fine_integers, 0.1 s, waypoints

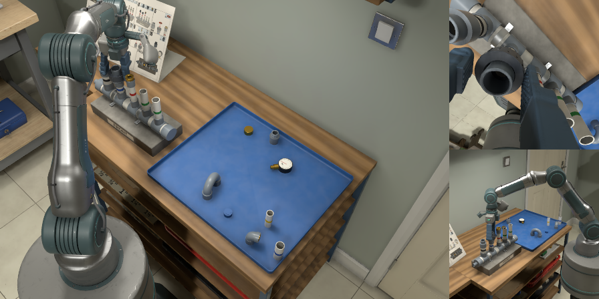R 514 379 204, 0 0 -100, 45 -89 0, 62. Base. Camera -138 -607 1209, 48 40 -78, 65 -76 1
51428,37869,20396,-30575,-7214,47,6236,0,0,0

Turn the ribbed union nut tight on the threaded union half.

51277,38013,20594,-30618,-7009,-27,5436,-14,73,-2
